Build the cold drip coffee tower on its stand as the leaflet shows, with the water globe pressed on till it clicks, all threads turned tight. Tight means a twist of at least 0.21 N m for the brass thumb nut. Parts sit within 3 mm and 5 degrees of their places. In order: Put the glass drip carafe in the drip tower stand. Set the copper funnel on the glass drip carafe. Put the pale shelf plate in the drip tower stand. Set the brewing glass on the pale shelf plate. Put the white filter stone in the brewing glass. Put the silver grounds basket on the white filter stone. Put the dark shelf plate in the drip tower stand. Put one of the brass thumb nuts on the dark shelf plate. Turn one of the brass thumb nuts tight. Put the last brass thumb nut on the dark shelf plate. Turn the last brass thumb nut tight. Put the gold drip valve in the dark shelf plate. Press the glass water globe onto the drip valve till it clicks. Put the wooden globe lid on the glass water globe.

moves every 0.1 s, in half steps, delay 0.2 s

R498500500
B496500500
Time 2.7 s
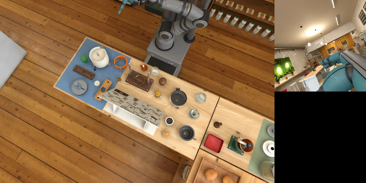C574 R467689417427511432434464565081t513490603i518589604m503590605e590723420

B485499500
B471498500
B458496500
B448496500
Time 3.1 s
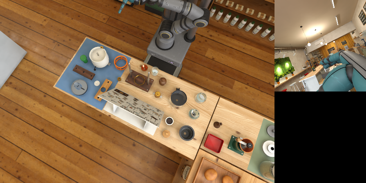C574 R468689420427511432434464565081t513490603i518589604m503590605e591723423

B441495500
B439495500
B440495500
B445496500
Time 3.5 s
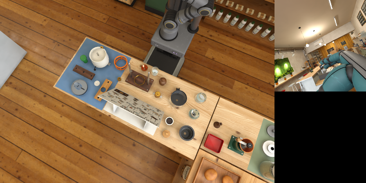C574 R477689442427511432434464565081t513490603i518589604m503590605e599723442

B454497500
B466498500
B480499500
hold
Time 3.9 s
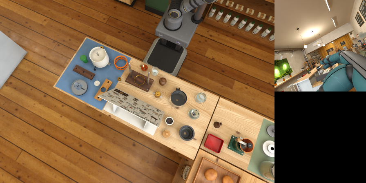C574 R486689463427511432434464565081t513490603i518589604m503590605e608723464

hold
hold
hold
hold
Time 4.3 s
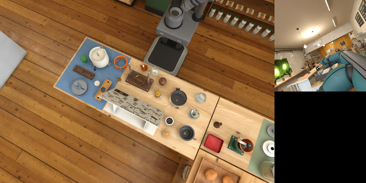C574 R487689465427511432433464565081t513490603i518589604m503590605e610723468

hold
R496500497
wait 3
R497496495498496500500
R494490487494492497500
R491482474491484494500
